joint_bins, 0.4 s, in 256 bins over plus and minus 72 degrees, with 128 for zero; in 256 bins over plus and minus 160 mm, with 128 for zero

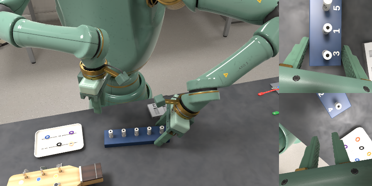R joints 95 -11 -88 82 -135 113 138, 406 140 106, 0 1 -100, 99 14 0, 24. L joints 46 89 -64 125 108 -51 -34, 370 314 19, 14 -46 -87, -96 -29 0, 60. Torso joints 244. Camera 864 448 663, -68 -27 -69, -37 93 0

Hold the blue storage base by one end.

125 127 131 127 121 134 161 55 129 124 129 127 130 122 127 113 128
